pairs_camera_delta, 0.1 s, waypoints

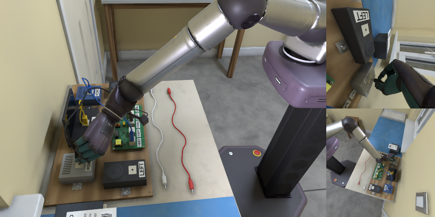R -232 131 695, -80 51 32, 13 66 -74, 1, tips 16 36 125, 16 58 125, 6 45 62, -10 43 56, -22 42 51. Base. Camera 656, 3 -74 -68

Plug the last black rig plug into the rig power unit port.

position x=+1 y=+3 z=+3 rotation rx=+0.3 ry=-0.9 rz=+1.0 grip=-1 thumb thumb_x=+1 thumb_y=+10 thumb_z=-3 index index_x=+1 index_y=-10 index_z=-3 middle middle_x=+0 middle_y=+0 middle_z=+1 ring ring_x=+0 ring_y=+0 ring_z=+0 little little_x=+1 little_y=-1 little_z=+1 | base forward=+0 left=+0 turn_left=+0.0
